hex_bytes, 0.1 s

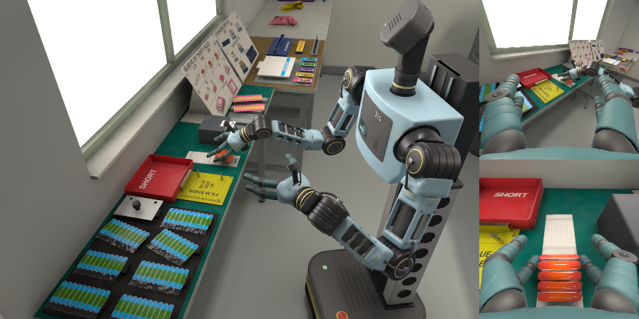R -118 829 1166, -81 57 17, 20 0 98, 92, tips 19 -54 131, 19 54 131, -19 39 132, -19 -39 132. L 61 615 756, -51 12 85, 85 -7 52, 112, tips 19 66 131, 19 -66 131, -19 -66 131, -19 66 131. Base. Camera 1675, -2 60 80, 100 3 0

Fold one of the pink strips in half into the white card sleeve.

7DB80581B8008008002B6800800800800800800800800800800800800800800800800800800000800800800800800800800800800800800800800800800
